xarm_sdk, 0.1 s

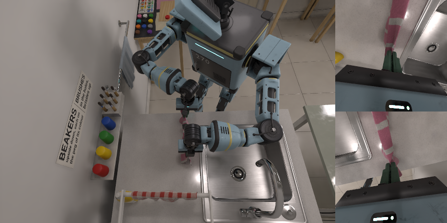R 395 60 1031, 20 3 -98, 65 -75 11, 3. L 554 210 1036, 16 2 -99, -66 74 -10, 2. Base. Camera 726 361 1975, -27 -37 -89, -66 75 -11
right.set_servo_cartesian([394.7, 60.0, 1030.6, 173.3, -9.9, 42.1])
right.set_gripper_position(22)
left.set_servo_cartesian([553.5, 210.1, 1035.8, -174.5, 7.6, -137.4])
left.set_gripper_position(18)
base.move(0.0, 0.0, 0.0)

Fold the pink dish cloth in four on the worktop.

right.set_servo_cartesian([394.7, 60.0, 1030.8, 173.4, -9.9, 42.1])
right.set_gripper_position(26)
left.set_servo_cartesian([553.8, 210.0, 1035.9, -174.5, 7.7, -137.4])
left.set_gripper_position(24)
base.move(-0.2, -0.1, 0.0)
